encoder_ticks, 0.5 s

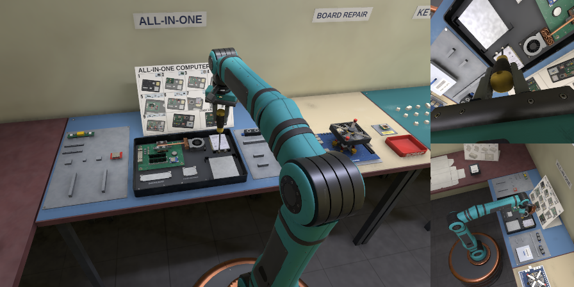R joints -13 -9 104 0 85 31, 550 111 184, 0 0 -100, 32 95 0, 31. Camera -293 213 786, 75 -8 -65, -7 -100 3
1901,1944,3230,2047,3019,2404,31

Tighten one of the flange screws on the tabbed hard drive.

1910,1944,3230,2048,3019,1559,21
